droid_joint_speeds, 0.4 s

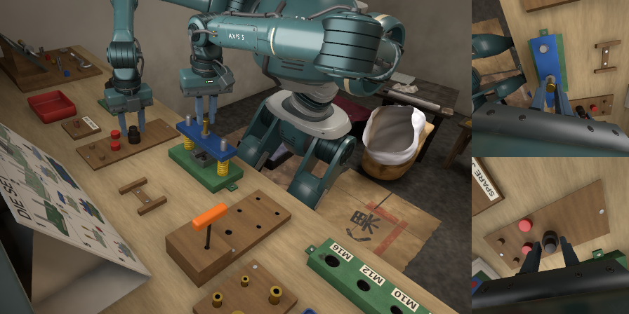R joints 107 42 -121 105 -83 68 -20, 448 -195 48, 0 0 -100, -98 19 0, 37. L joints 111 17 -102 110 108 -79 -24, 357 6 149, -1 0 -100, 92 -39 -1, 17. Torso joints 351. Base. Camera 796 547 573, -57 -55 -61, -74 67 7

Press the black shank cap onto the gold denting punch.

[-0.01, 0.00, 0.00, 0.00, 0.00, 0.00, 0.00, 1.00, -0.11, -0.02, -0.09, 0.03, -0.14, 0.09, 0.05, 1.00, 0.000, 0.000, 0.000, 0.000]
